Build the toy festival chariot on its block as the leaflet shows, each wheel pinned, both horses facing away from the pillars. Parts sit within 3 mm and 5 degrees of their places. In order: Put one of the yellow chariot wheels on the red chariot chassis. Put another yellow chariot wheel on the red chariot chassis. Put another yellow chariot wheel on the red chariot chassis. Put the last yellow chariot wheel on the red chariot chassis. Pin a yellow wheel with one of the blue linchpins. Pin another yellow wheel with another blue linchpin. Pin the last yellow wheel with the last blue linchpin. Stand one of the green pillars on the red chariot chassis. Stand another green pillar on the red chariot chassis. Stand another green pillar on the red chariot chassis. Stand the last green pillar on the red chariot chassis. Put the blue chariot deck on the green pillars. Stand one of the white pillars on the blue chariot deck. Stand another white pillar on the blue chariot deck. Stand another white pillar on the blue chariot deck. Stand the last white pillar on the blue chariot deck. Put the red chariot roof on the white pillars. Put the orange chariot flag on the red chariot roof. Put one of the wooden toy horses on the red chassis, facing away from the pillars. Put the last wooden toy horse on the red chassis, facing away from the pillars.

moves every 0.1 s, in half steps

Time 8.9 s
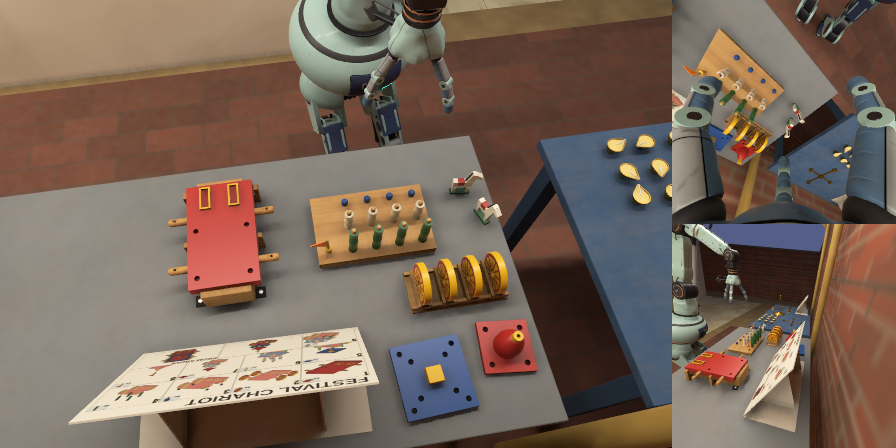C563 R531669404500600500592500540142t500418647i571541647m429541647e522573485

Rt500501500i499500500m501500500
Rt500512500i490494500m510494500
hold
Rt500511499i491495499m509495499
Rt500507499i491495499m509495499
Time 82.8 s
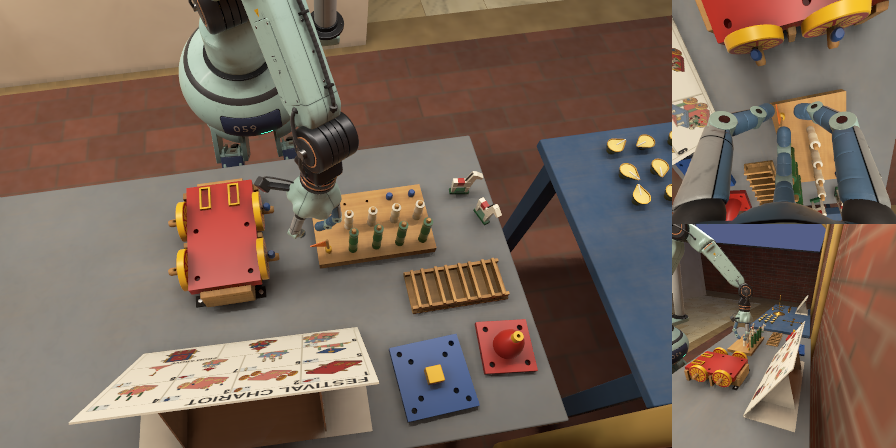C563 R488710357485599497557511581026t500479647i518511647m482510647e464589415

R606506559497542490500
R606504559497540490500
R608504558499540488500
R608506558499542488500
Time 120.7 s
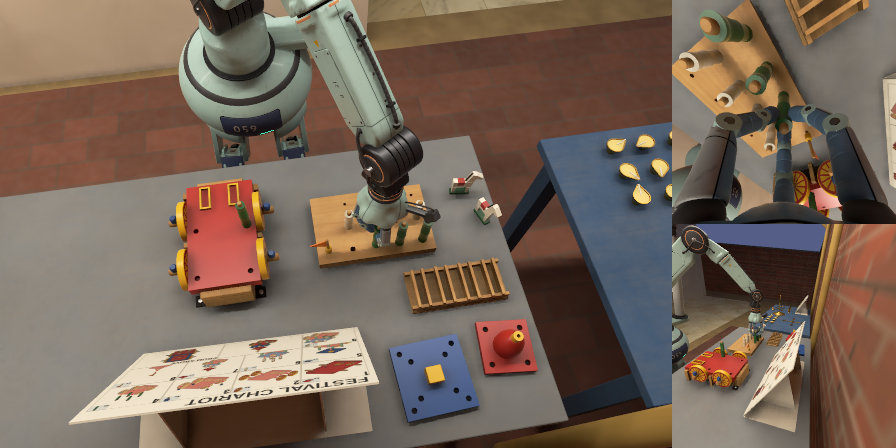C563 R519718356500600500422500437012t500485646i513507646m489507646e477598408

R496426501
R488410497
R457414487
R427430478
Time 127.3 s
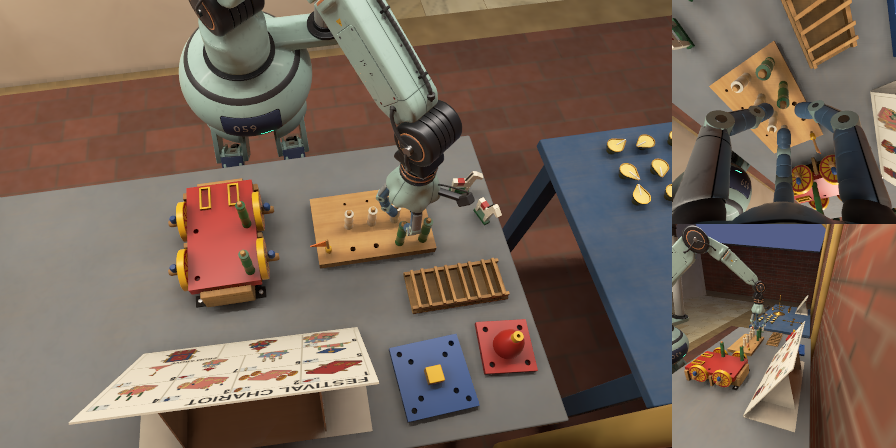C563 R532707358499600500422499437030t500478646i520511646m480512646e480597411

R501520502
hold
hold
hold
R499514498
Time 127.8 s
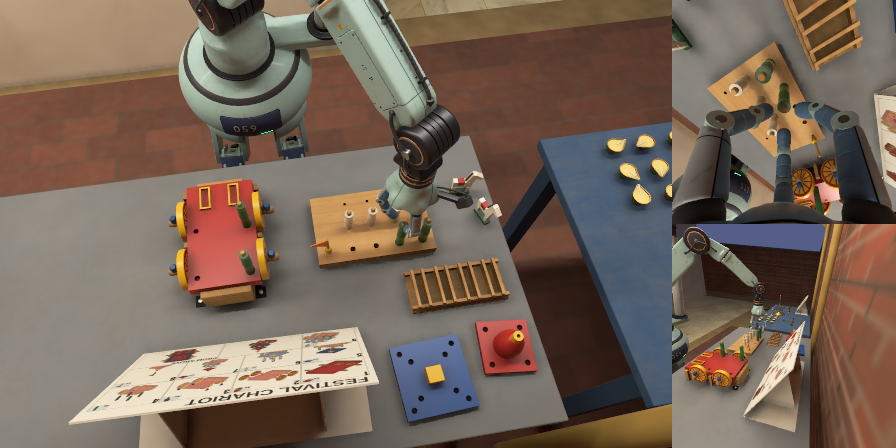C563 R532709359500600500422500437030t500478646i520511646m480512646e481598411

R500526500
R500532500
R500532500
R500532500
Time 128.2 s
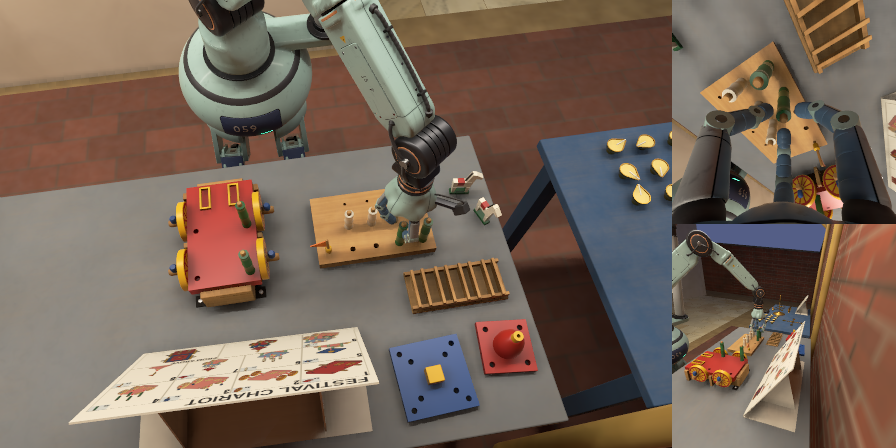C563 R532716359500600500422500437030t500478646i520511646m480512646e483601409

R500526500
hold
R500504500
hold
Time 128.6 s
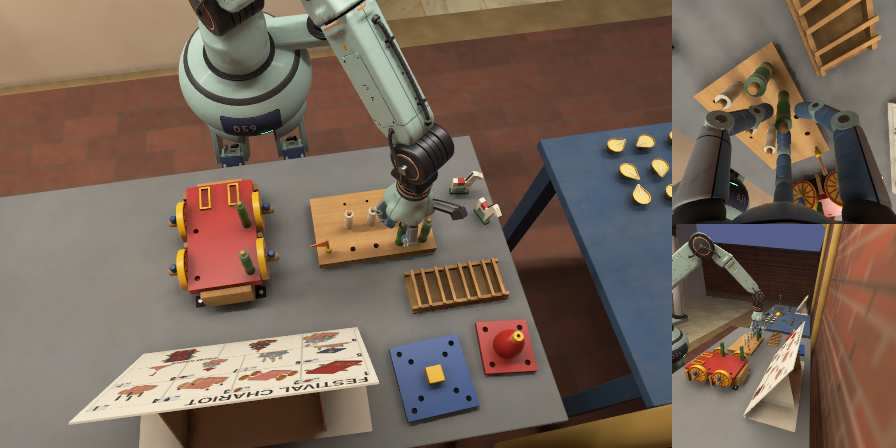C563 R532719359500600500422500437030t500478646i520511646m480512646e484602408

Rt500504500i496498500m504498500
hold
Ri496498500
Rt500504500i496498500m504498500
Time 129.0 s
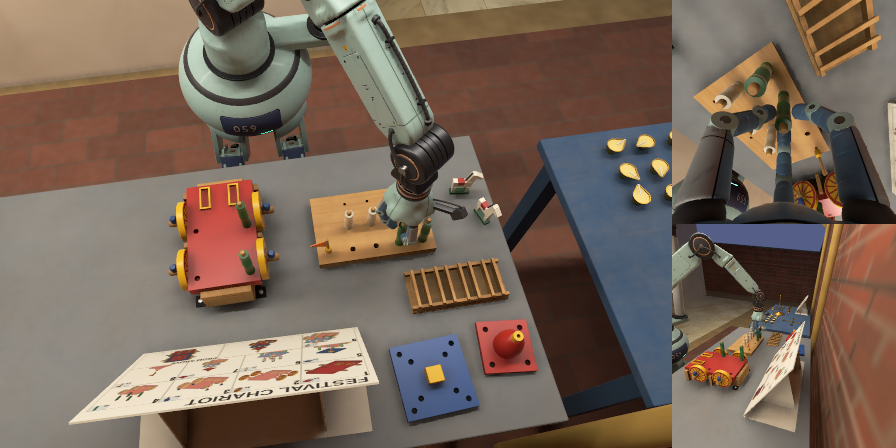C563 R532719359500600500422500437022t500481646i517509646m483510646e484602408

Ri496498500m504498500
Rt500504500i496498500m504498500
Rt500504500i495498500m504498500
Rt500502499i496498498m504498498
Rt500509495i487493492m513492492
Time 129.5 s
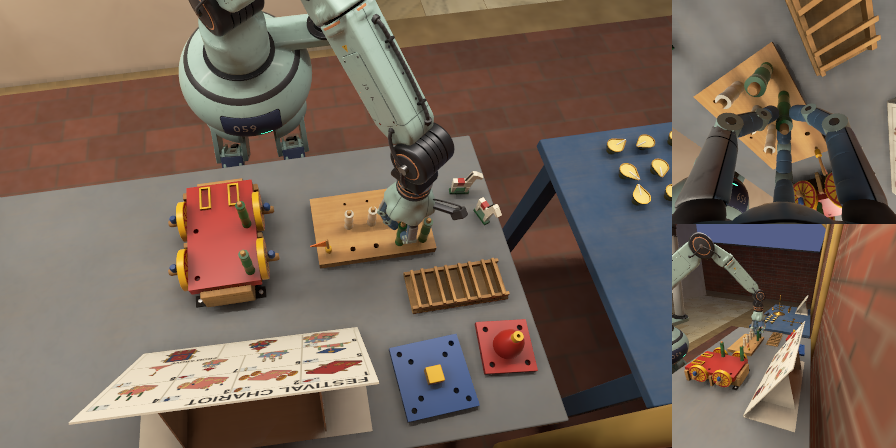C563 R532719359500600500422500437015t500485647i514508647m486508647e484602408

Rt500515491i479488485m521488486
Rt500518490i477487484m523487484
Rt500517491
Rt500516491
Rm522488485
hold
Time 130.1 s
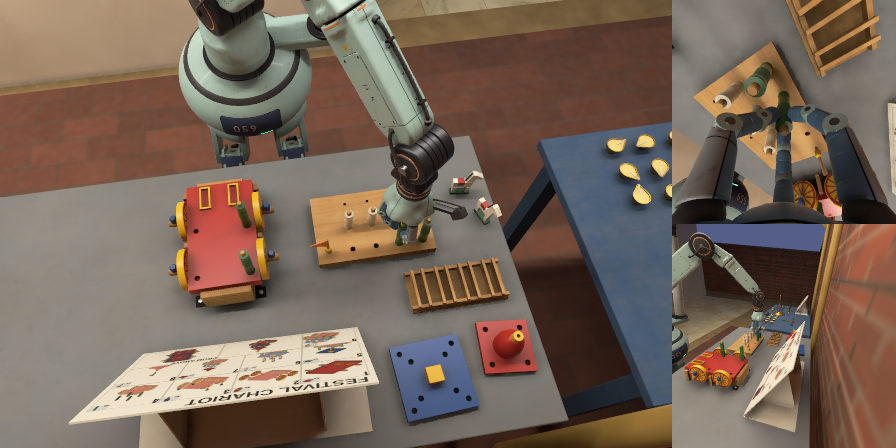C563 R532719359500600500422500437012t500486645i512507646m487507646e484602408

R500490500
R500470500
R497446500
R494422499
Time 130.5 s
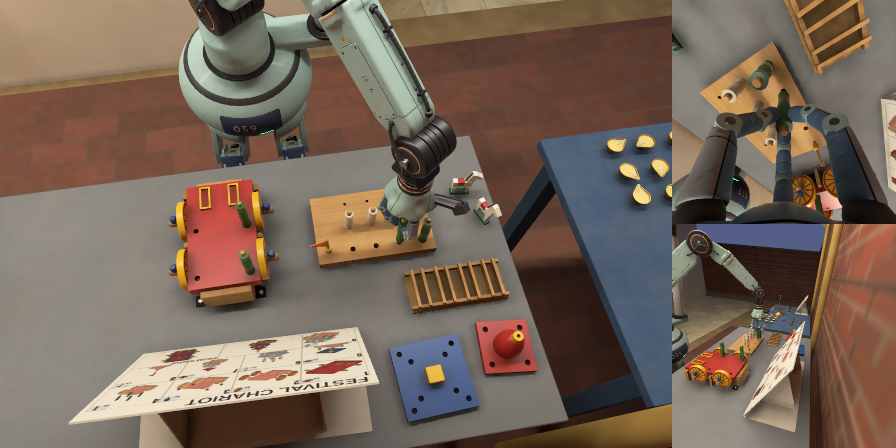C563 R532715359500600500422500437012t500486645i512507646m487507646e482599410

R480418490500506500500
R457434477500512500500
R429458464501518502500
R408482452501524502500
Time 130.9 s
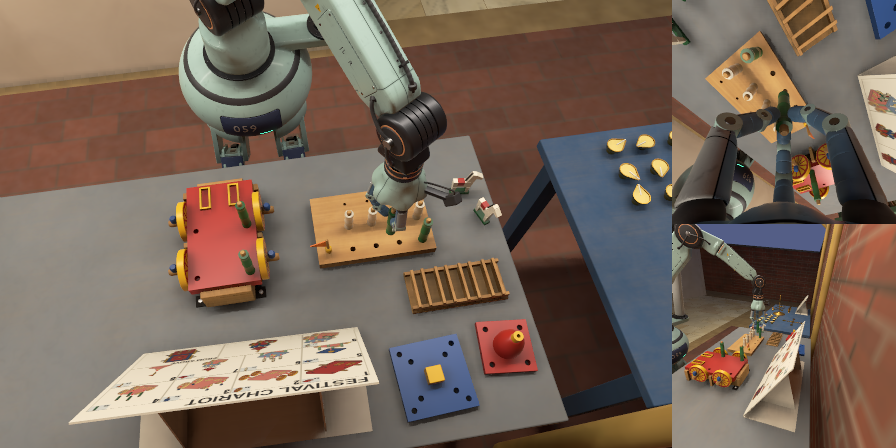C563 R522699354500600500417500444012t500486645i512507646m487507646e474593413

R396494447500526500500
R392498445500526500500
R393496446500528500500
R394496445498528501500
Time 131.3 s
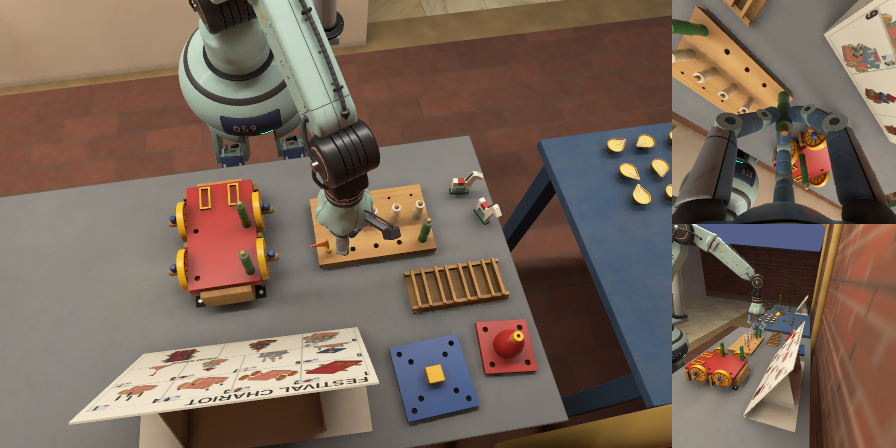C563 R499698342501600500408501462012t500486645i512507646m487507646e464592410

R394496445498526501500
R394498448501526502500
R391498453501528502500
R388498463498528501500
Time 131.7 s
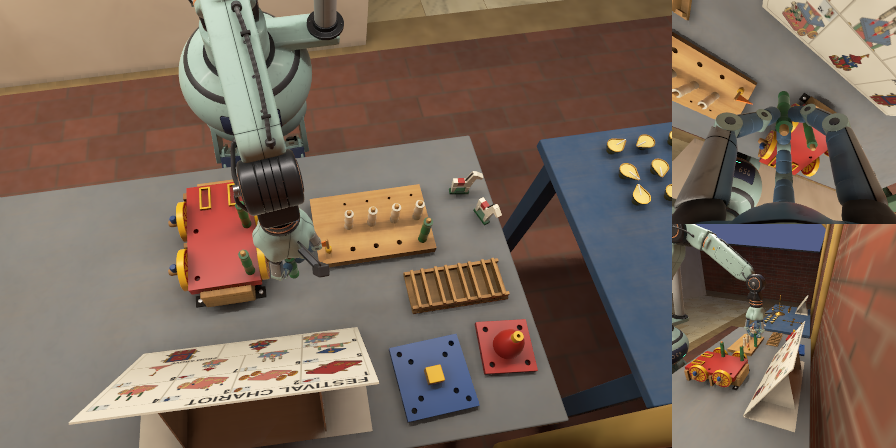C563 R475697331501600500402501482012t500486645i512507646m487507646e456593406

R382496478498528501500
R381496496498528501500
R384496514500528503500
R384496524500528503500
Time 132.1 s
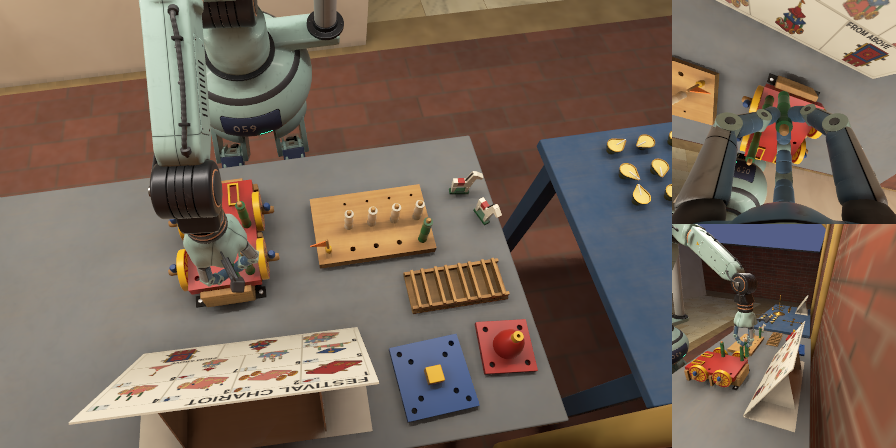C563 R449696329501600500400501503012t500486645i512507646m487507646e446591406

R400504527500524500500
R417518524500520500500
R444528516500514503500
R475534507
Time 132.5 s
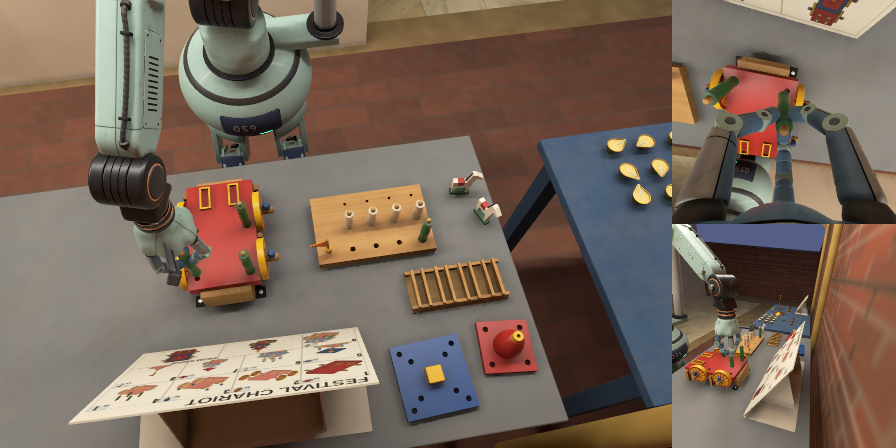C563 R432698334501600499402501518012t500486645i512507646m487507646e440590408

R494528502
hold
R500504500
hold
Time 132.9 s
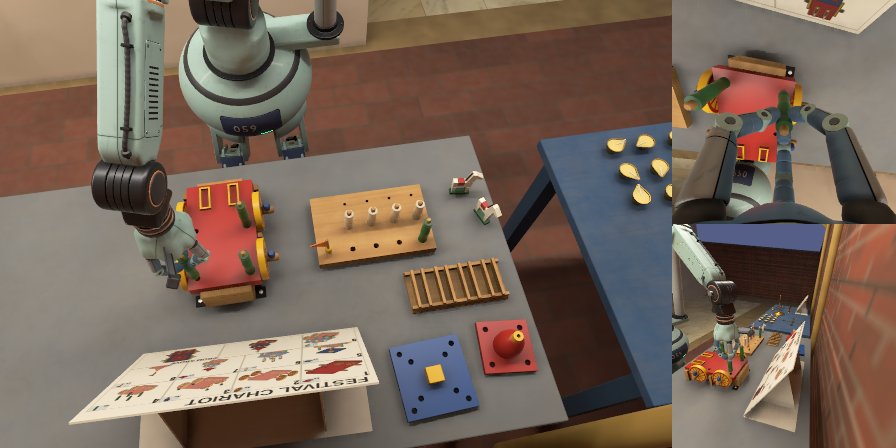C563 R430703334500600499402500519012t500486645i512507646m487507646e440591406

hold
hold
R500504500503500500500
R502508499504500502500
R502510499m523489485
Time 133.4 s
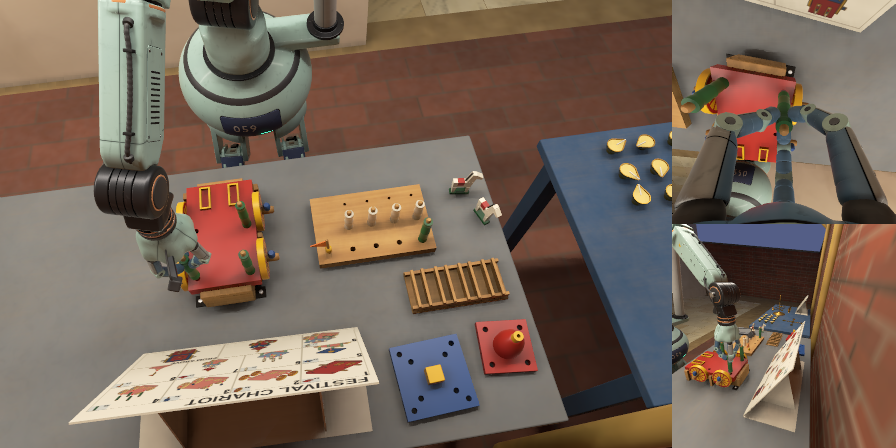C563 R430704334499600501402499519012t500486645i512507646m487507646e440592405

R500510500
R500510500
R500510500
R500510500
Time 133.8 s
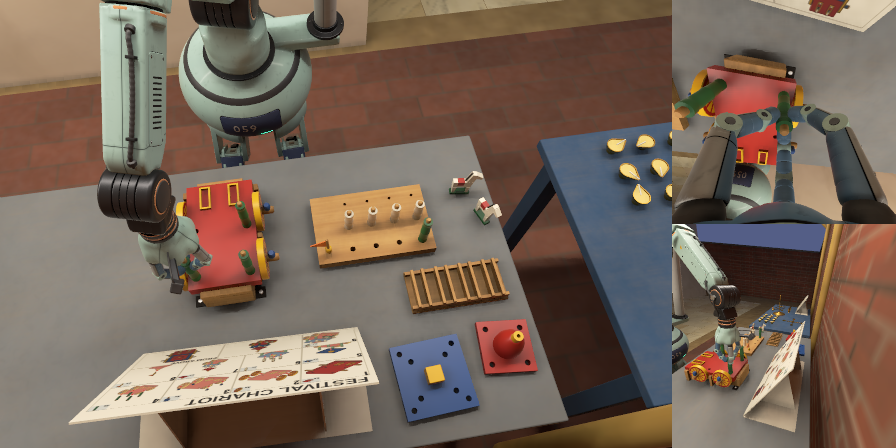C563 R430707334499600501402499519012t500486645i512507646m488507646e440593404

R500510500
R500510500
R501506502
R501504502
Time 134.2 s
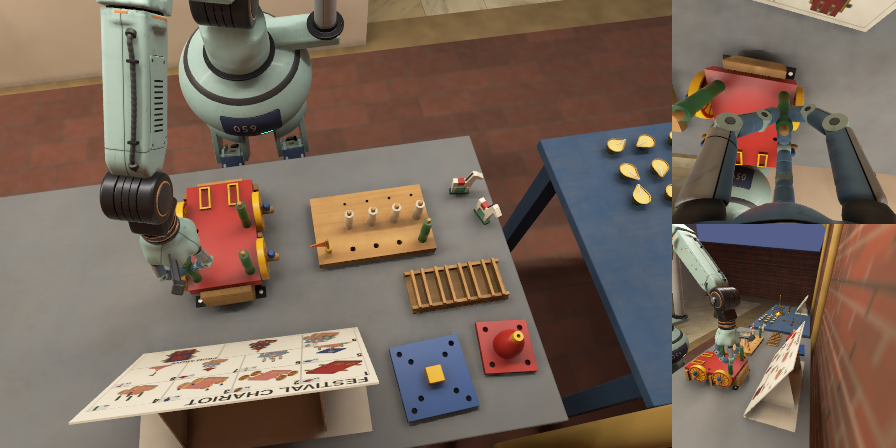C563 R430708334499600501402499519012t500486645i512507646m488507645e440594404

hold
hold
R500500500
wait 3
Rt500510495i486492492m514493492
Rt500502499i497499499m503499499
Rt500498500i501501500m499501500
Rt500496500i503502500m497502500
Rt500496500i504502500m496502500
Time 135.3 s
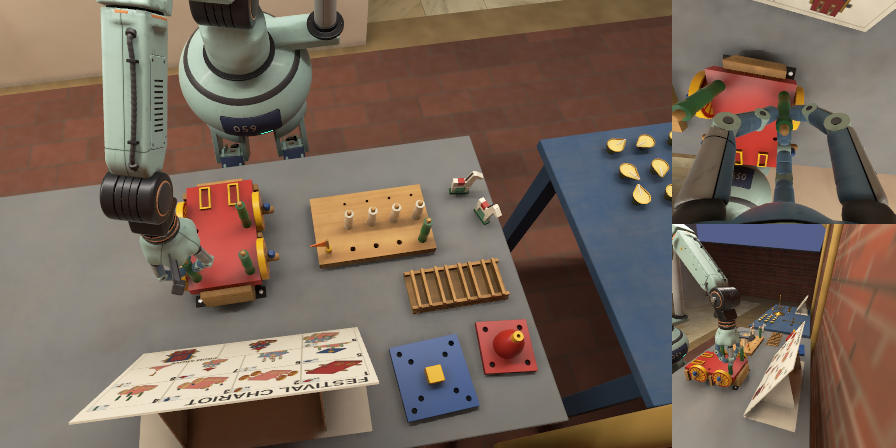C563 R430708334499600501402499519017t500484645i514508646m486509646e440594404

Rt500497500
Rt500498500i503502500
Rt500498500i502502500m498501500
Rt500497501
Ri501501500m498501500
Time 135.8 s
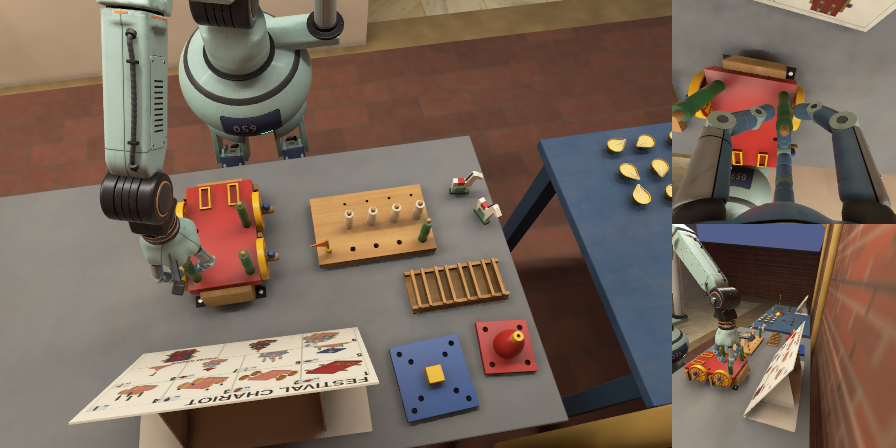C563 R430708334499600501402499519027t500478646i519511646m481511646e440594404

hold
hold
R500480500t500499500i501501500
R500458500
R504432502
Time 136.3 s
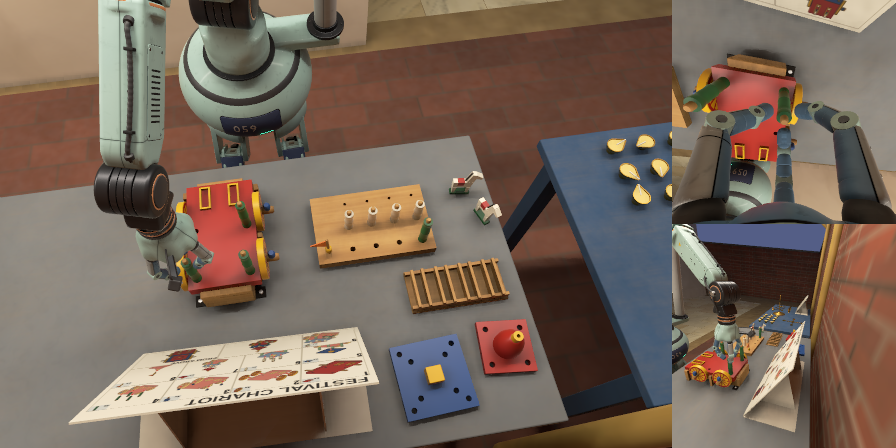C563 R430703334499600501402499519029t500478646i519511646m481511646e440592406

R512420503
R540434509500496500500
R568462516500494500500
R594492521502492499500
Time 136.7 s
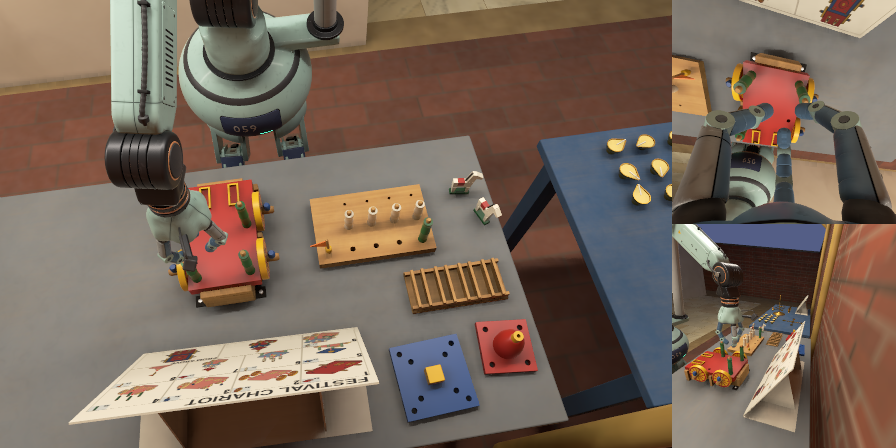C563 R441690337499600500401499516029t500477646i520512646m481511646e443587413

R611510526502490499500
R618518528500490500500
R619520530499490498500
R622520530500490497500
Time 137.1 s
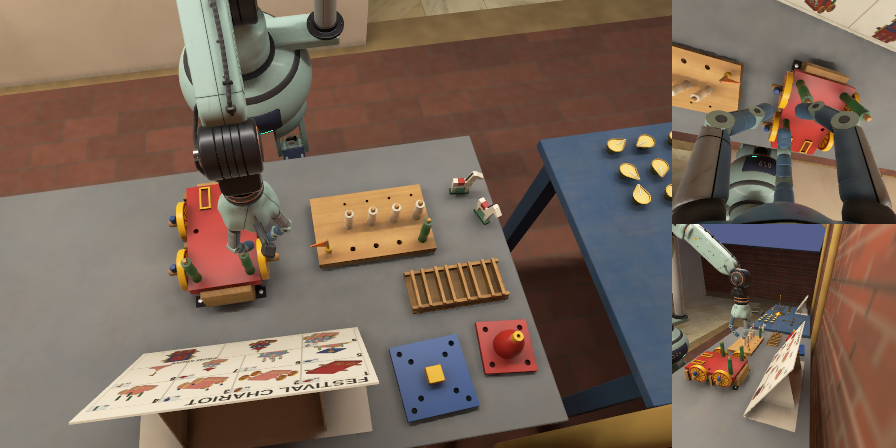C563 R467694343499600500400499508029t500477646i520512646m481511646e451585416

R619518527502490499500
R619518527500490497500
R620520528500490497500
R619518527500488497500
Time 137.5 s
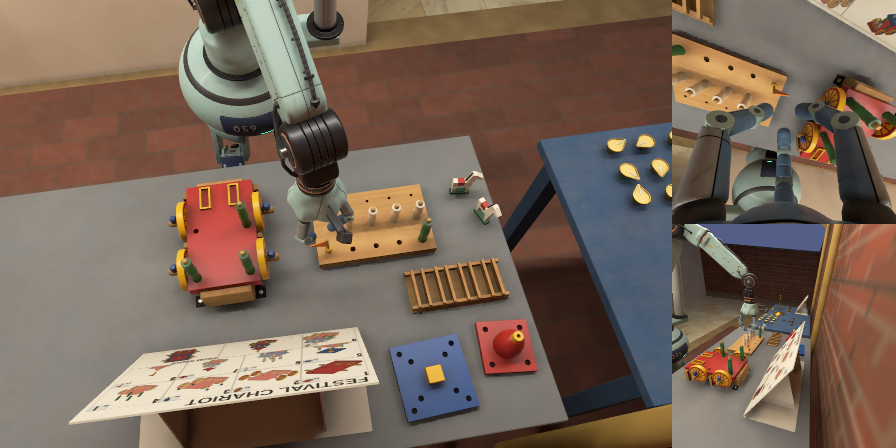C563 R494698349499600500400499500029t500477646i520512646m481511646e460587415

R619518527499488498500
R620520528499490498500
R619520527500490497500
R622518527500490497500
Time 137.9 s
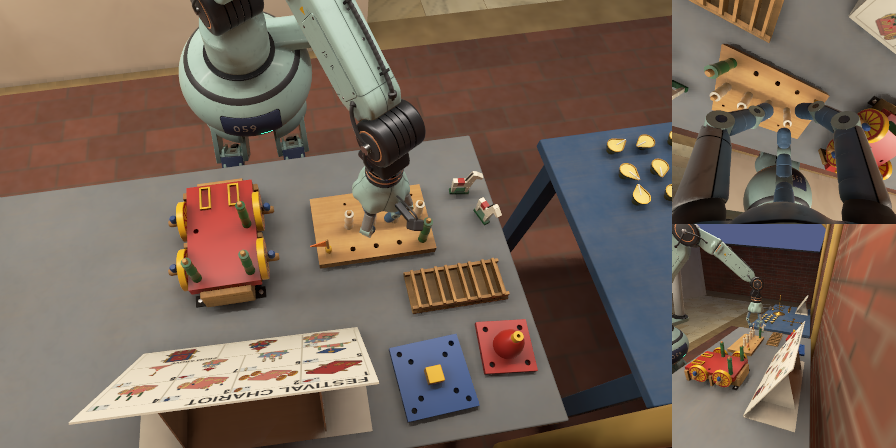C563 R521702355499600500400499492029t500477646i520512646m481511646e472592413

R619518527500490497500
R607518524500490497500
R590518522499492498500
R557524512499496498500
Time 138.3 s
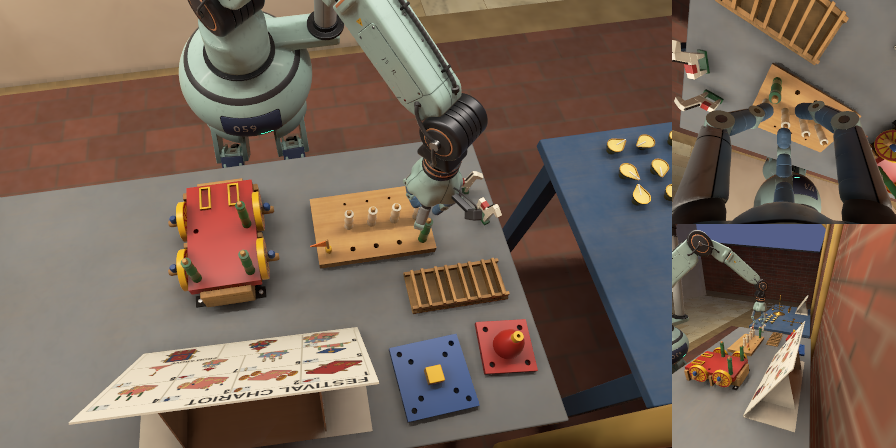C563 R541705360499600500401499486029t500477646i520512646m481511646e485600412

R526528505
R508518501
hold
hold
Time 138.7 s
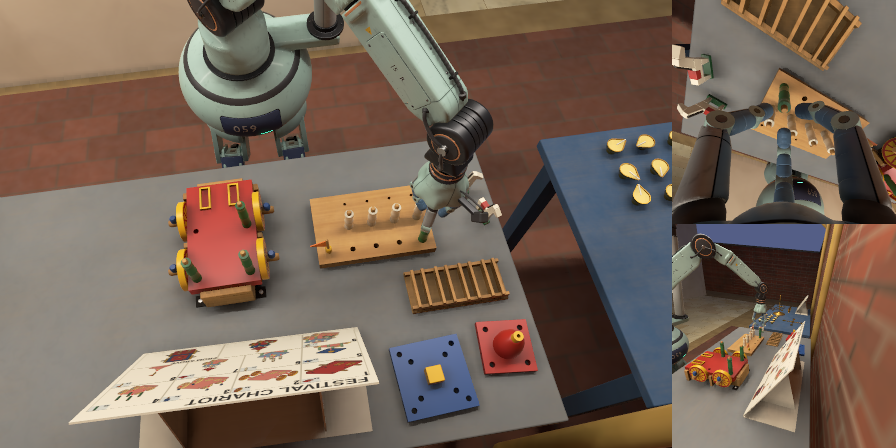C563 R544709361500600500401500485029t500477646i520512646m481511646e488602411

R500514500500498500500
R500528500
R500536500
R499538498
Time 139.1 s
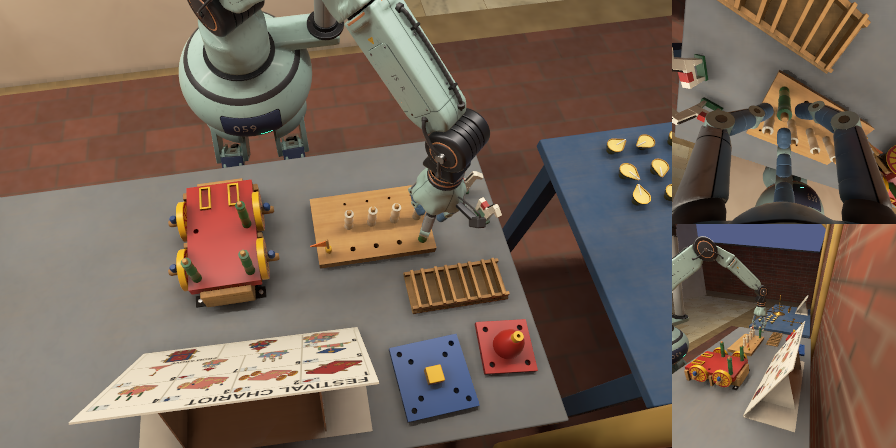C563 R544715361500600500401500484029t500477646i520512646m481511646e489604409

R499532498
R500522500
R498512501
hold
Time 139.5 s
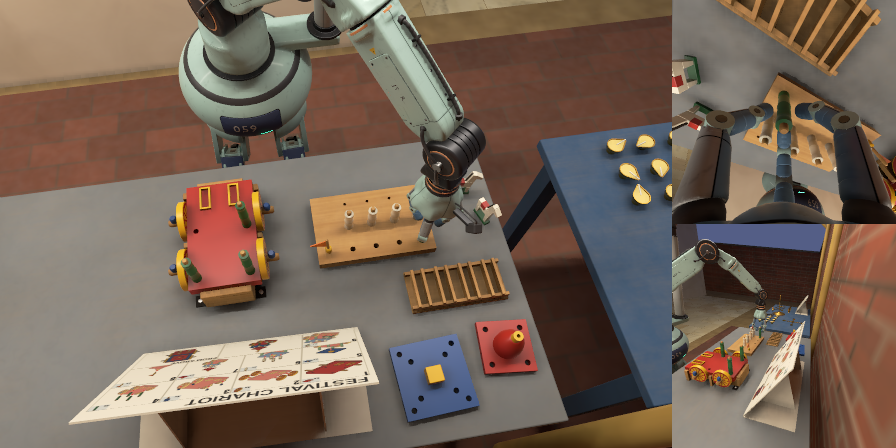C563 R544719361500600500401500484029t500477646i520512646m481511646e490606408

R500500500
Rt500504500i497498500m503498500
hold
Rt500504500i497498500
Rt500504500i497498500m503498500
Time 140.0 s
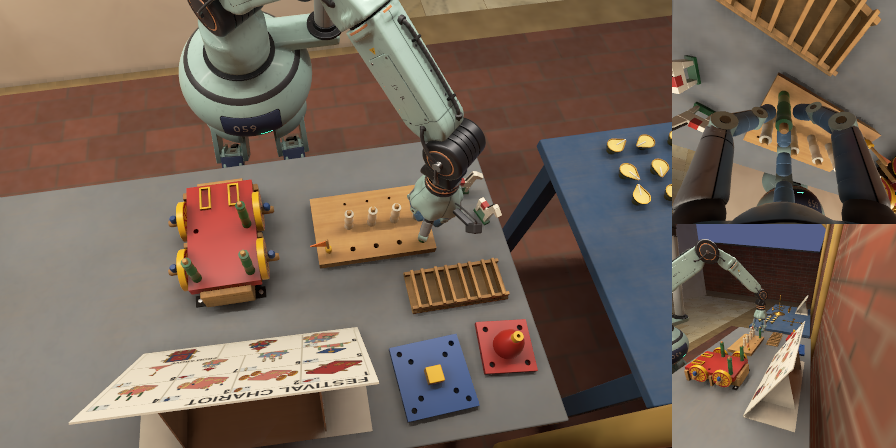C563 R544719361500600500401500484023t500481646i517510646m483510646e490606408

Rt500504500i497498500m503498500
Rt500504500i497498500m503498500
Rt500504500i496498500m504498500
Rt500499500i499499500m501499500
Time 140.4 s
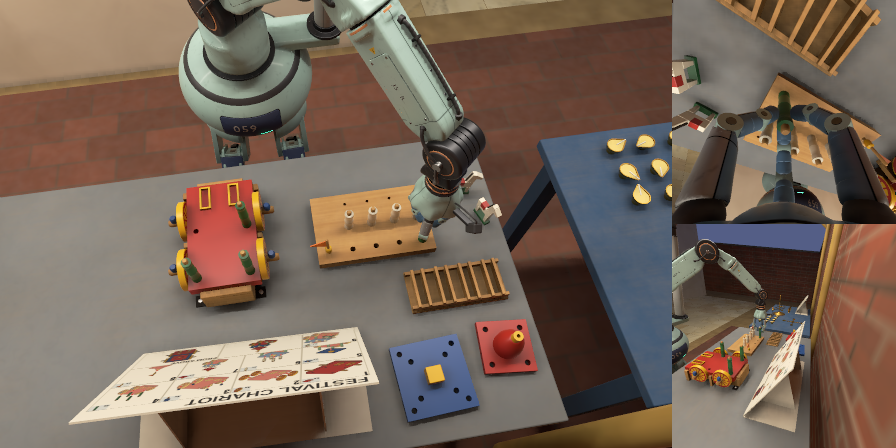C563 R544719361500600500401500484016t500485647i514509647m486508647e490606408

Rt500506497i492495496m508495496
Rt500513493i483490490m517491490
Rt500519489i477487484m523487484
Rt500518490m522488485
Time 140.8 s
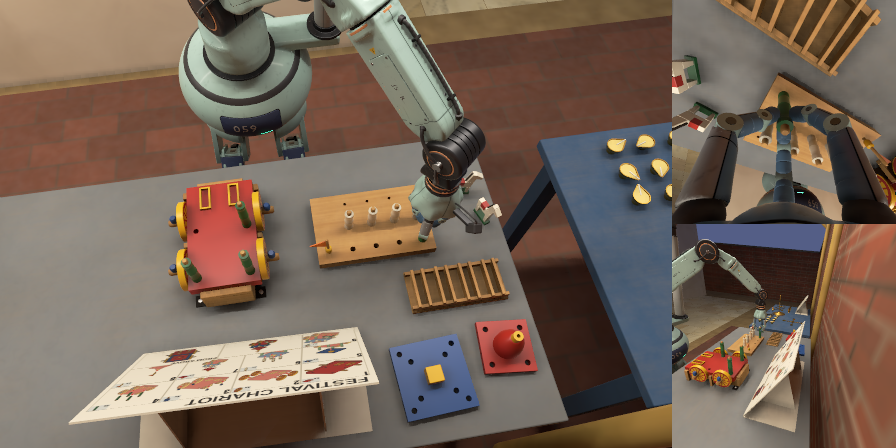C563 R544719361500600500401500484012t500486645i513508646m488507645e490606408

hold
hold
R500480500
R500456500
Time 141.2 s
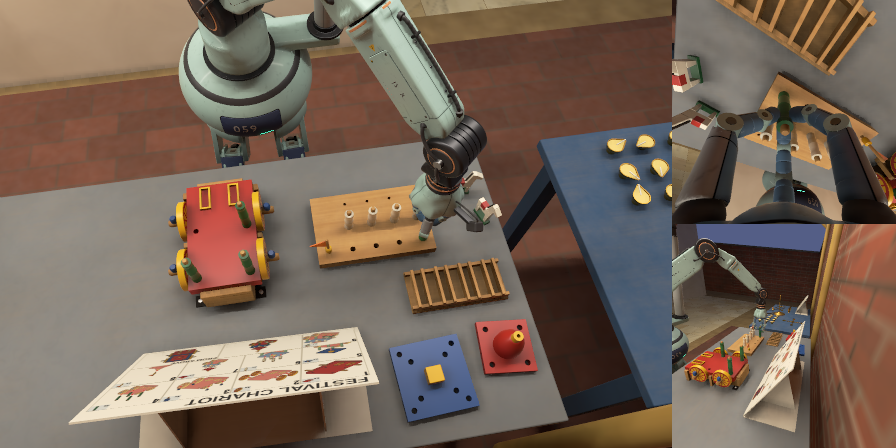C563 R544716361500600500401500484012t500487645i513508646m488507645e490606409

R497432500
R491418495500504500500
R468426484500510500500
R442446471501516502500
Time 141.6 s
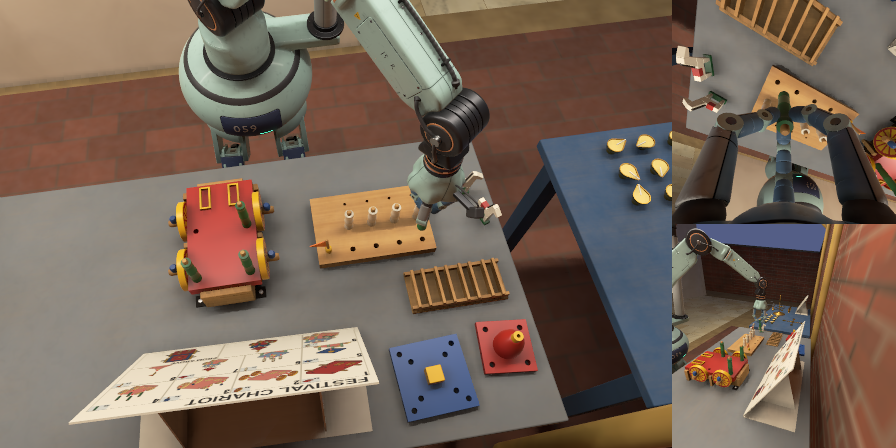C563 R539701358500600499401500489012t500487645i513508646m488507645e484599412

R417472458503522500500
R399490451500526500500
R392496455500528500500i479486486
R387498461500530500500
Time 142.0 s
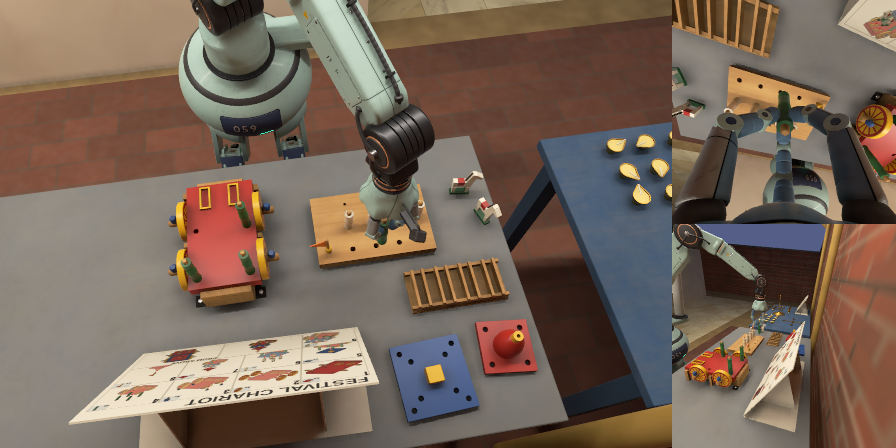C563 R517698348501600500400501510012t500486645i513508646m488507645e473594411

R384498474501530502500
R382496488500530503500
R382498505498530501500
R382498518498530501500
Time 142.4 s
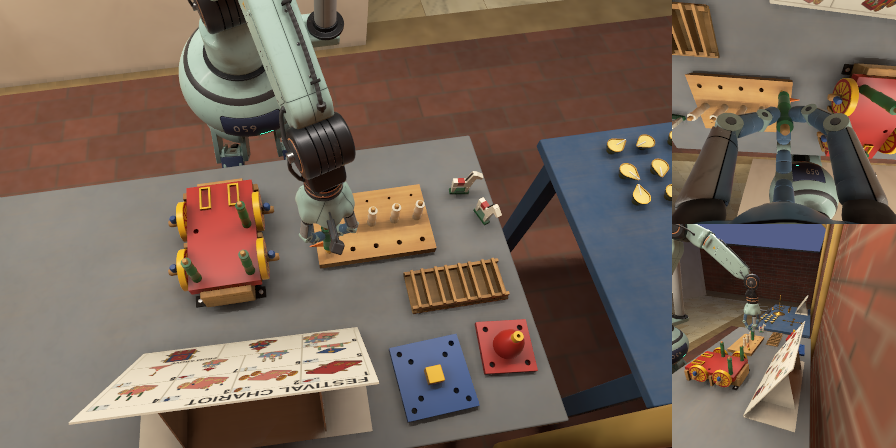C563 R491698347501600500405501532012t500486645i513508646m488507645e461589414

R382496523501530502500
R383496525501530502500
R384498524501528502500
R381498526501528502500
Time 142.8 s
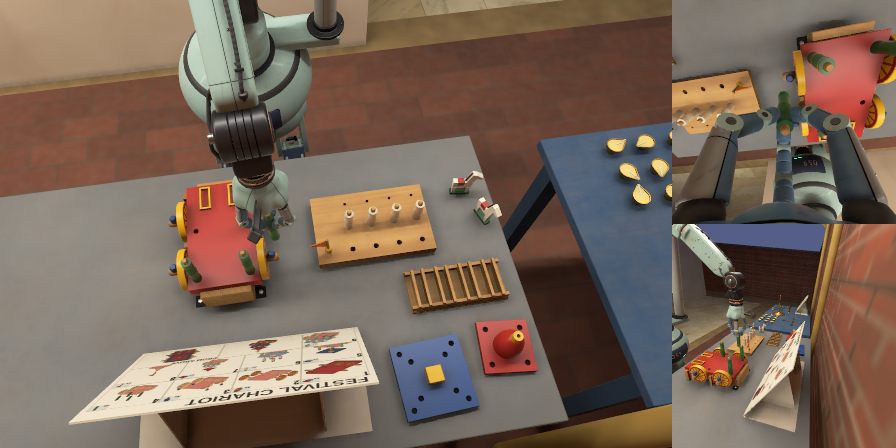C563 R468697351501600500414501550012t500486645i513508646m488507645e451583421

R381498526500530503500
R384498524500530503500
R386496522501528502500
R389500523501526502500
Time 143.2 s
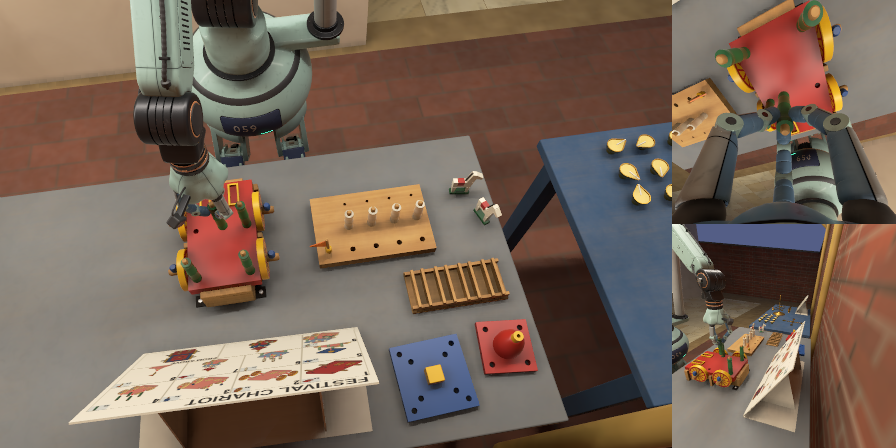C563 R442696357501600499427501568012t500486645i513508646m488507645e444580426

R406510519501522502500
R428524515500518503500
R459532506500510503500
R484534502501504502500
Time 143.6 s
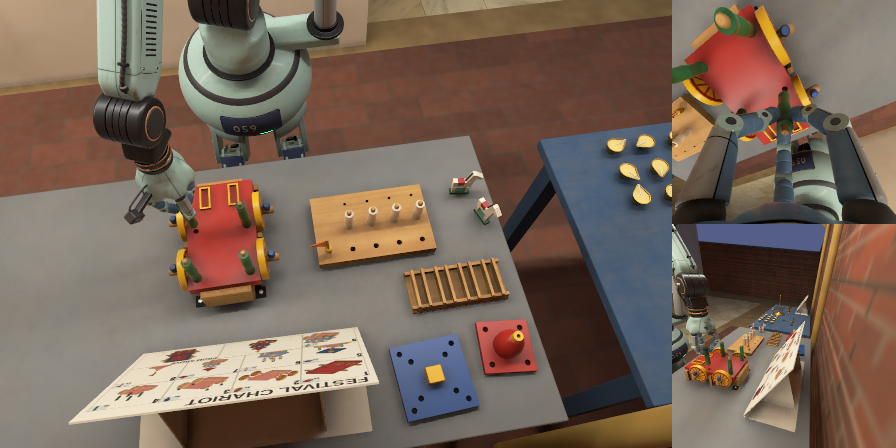C563 R426701360501600499437501578012t500486645i513508646m488507645e440580425

R497522500
hold
hold
hold
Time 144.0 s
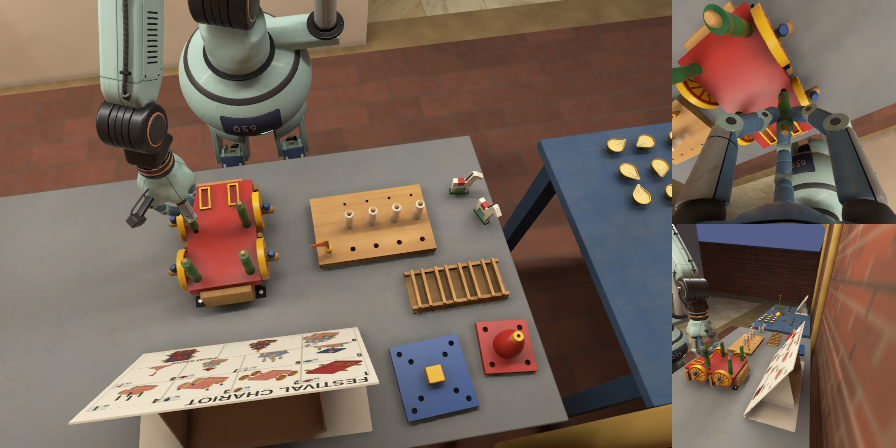C563 R426703360501600500437500578012t500486645i513508646m488507645e440581423

R502502499500500503500
R502504496501500504500
R502508496i479486485m521489486
R502510499
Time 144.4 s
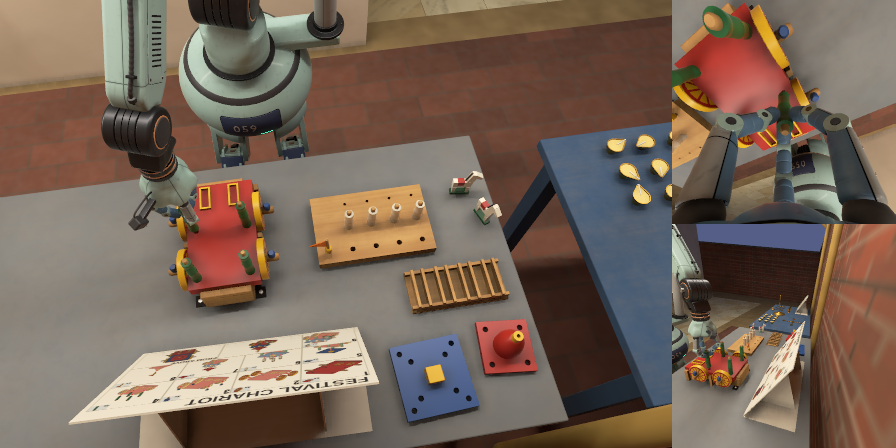C563 R426705360499600500437499578012t500486645i513508646m488507645e440582422

R500512500
R500510500
R500510500
R500512500
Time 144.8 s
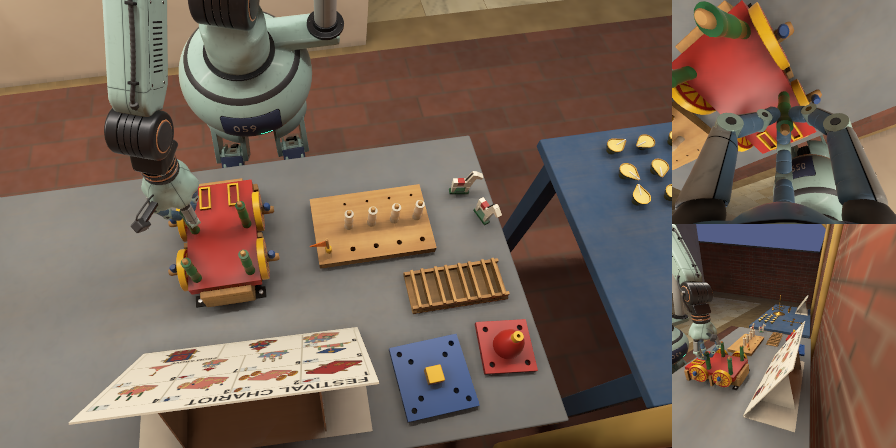C563 R426707360499600500437499578012t500486645i513508646m488507645e440583421

R500510500
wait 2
R500502500t500510495i487491492m513493493
Rt500502499i498498499m502499499
Rt500498500i501501500m499501500
Rt500496500i503502500m497502500
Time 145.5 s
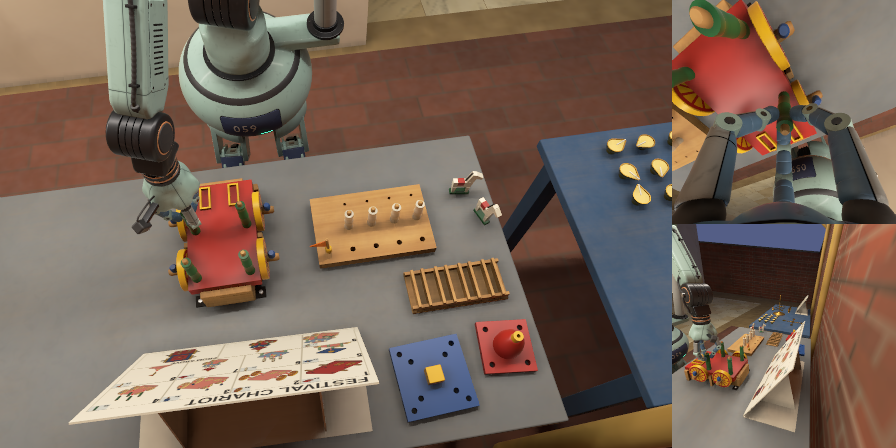C563 R426708360499600500437499578016t500484646i514509646m486508646e440583420

Rt500494500i504502500m496503500
Rt500494500i505503500m494503500
Rt500496501m496502501
hold
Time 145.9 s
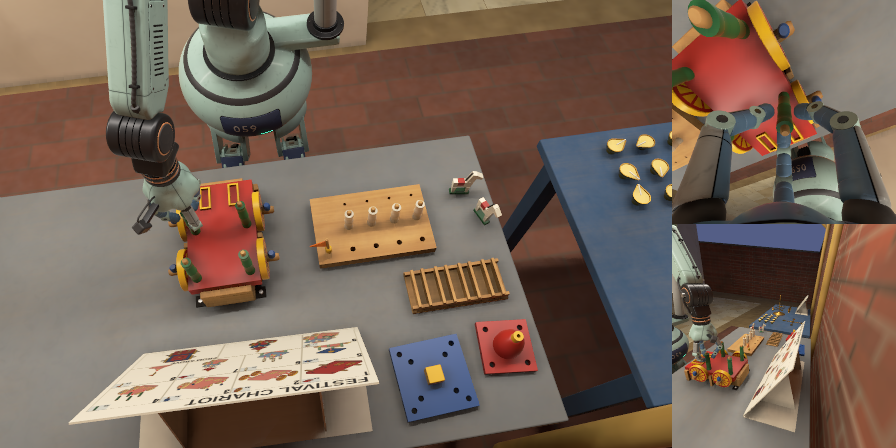C563 R426708360499600500437499578028t500478646i519511646m481511646e440583420

Rm499501501
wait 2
R500484500
R500468500
R500452500
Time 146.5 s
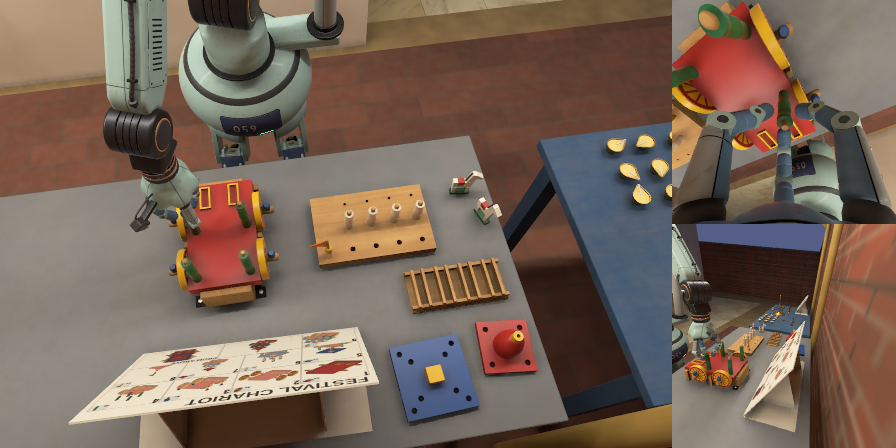C563 R426705360499600500437499578029t500478647i520512646m481511647e440582422

R500444500
R500450500
R500468500
R500484500
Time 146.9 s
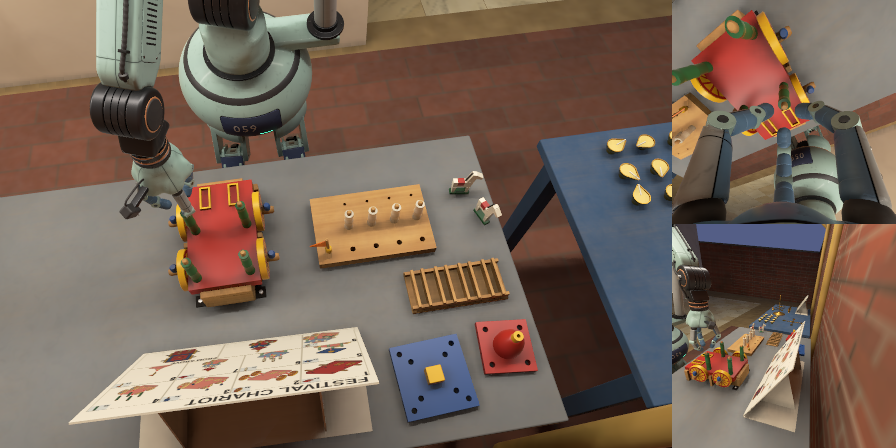C563 R426694360499600500437499578029t500478647i520512646m481511647e441579428

R500496500
hold
R500500500
hold
B502503500
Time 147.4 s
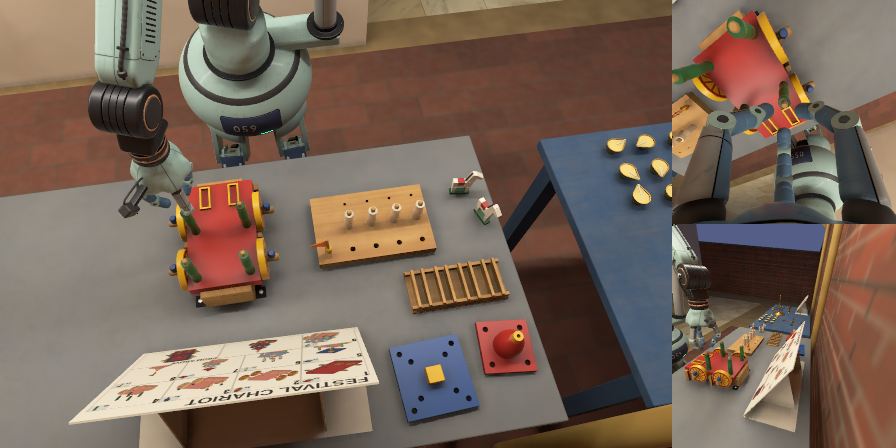C563 R426694360499600500437499578029t500478647i520512646m481511647e441579428

B505509500
B508516500
B510522500
B513527499
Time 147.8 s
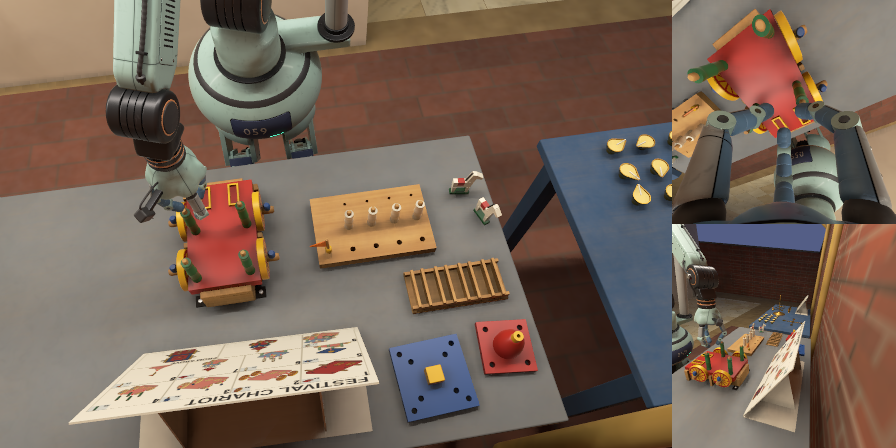C563 R434694357499600500437499578029t500478647i520512646m481511647e448579426

B515530499
B516532500
B517534500
B517534499
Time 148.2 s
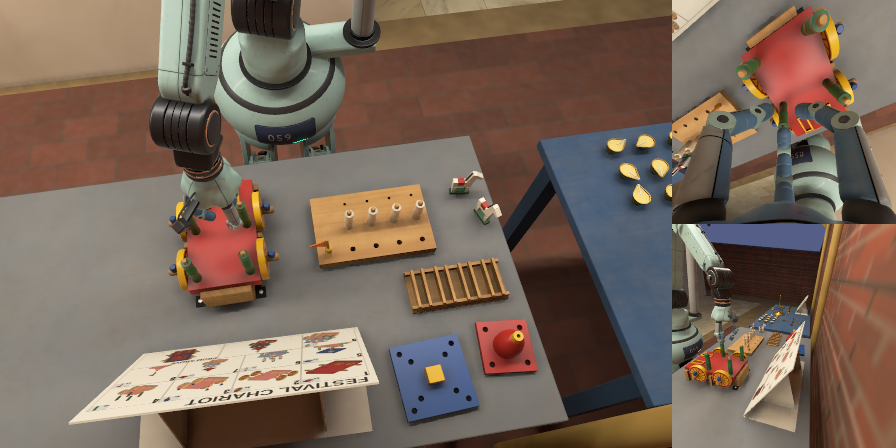C563 R450694352499600500437499578029t500478647i520512646m481511647e463579422

B516533499
B515530500
B514527500
B511522500
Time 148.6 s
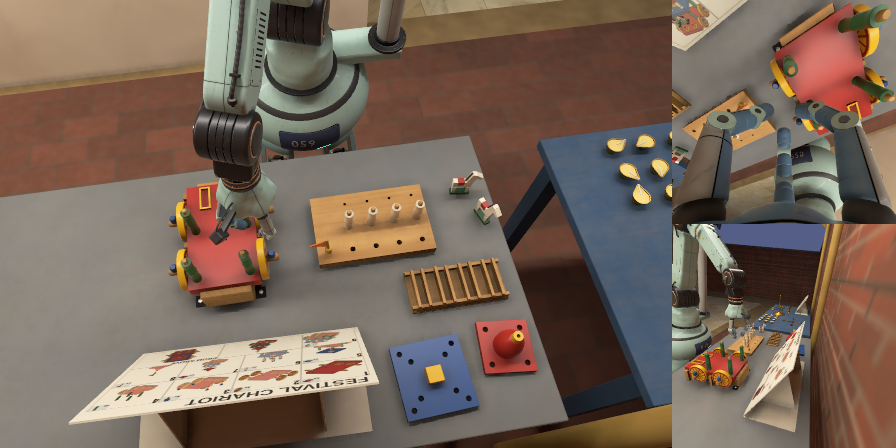C563 R462694348499600500437499578029t500478647i520512646m481511647e477579417

B508517500
B505511500
hold
hold
